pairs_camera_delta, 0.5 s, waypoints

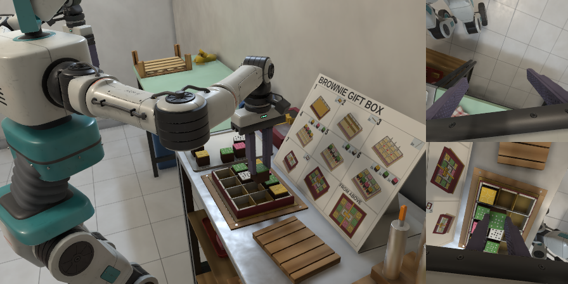R 121 63 980, 8 88 47, -89 27 -36, 32. L -464 -260 1391, 8 88 46, -72 -27 64, 128. Base. Camera 620, -8 -88 -47

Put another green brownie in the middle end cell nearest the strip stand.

R: position x=+1 y=+27 z=-31 rotation rx=+0.0 ry=+4.7 rz=+2.9 grip=-1 | L: position x=+1 y=+0 z=+0 rotation rx=+0.3 ry=+0.0 rz=+0.0
